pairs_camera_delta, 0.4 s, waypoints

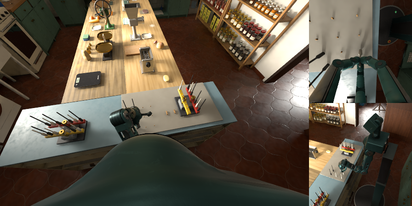R -117 130 714, 0 53 85, -42 77 -48, 0, tips 0 -9 152, 7 4 153, -7 4 152. Base. Camera 774, 0 -53 -85

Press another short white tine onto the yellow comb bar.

position x=+117 y=-96 z=-4 rotation rx=-0.3 ry=+3.0 rz=+4.2 grip=+1 thumb thumb_x=+0 thumb_y=+8 thumb_z=-4 index index_x=-11 index_y=-6 index_z=-6 middle middle_x=+11 middle_y=-6 middle_z=-7 | base forward=+0 left=+0 turn_left=+0.0
